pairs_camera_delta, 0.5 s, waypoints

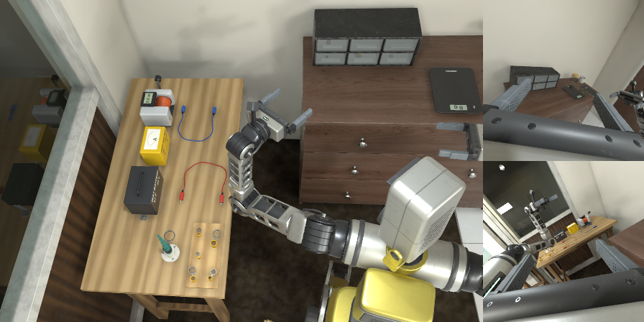R 583 -64 1310, -97 -10 23, 24 -69 68, 110. L 145 -166 1288, 72 -60 35, 69 54 -48, 110. Base. Camera 1503, -8 -49 -87

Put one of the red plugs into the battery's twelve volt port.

R: position x=-1 y=-1 z=+0 | L: position x=-1 y=+0 z=+0 | base forward=+37 left=+3 turn_left=+9.9
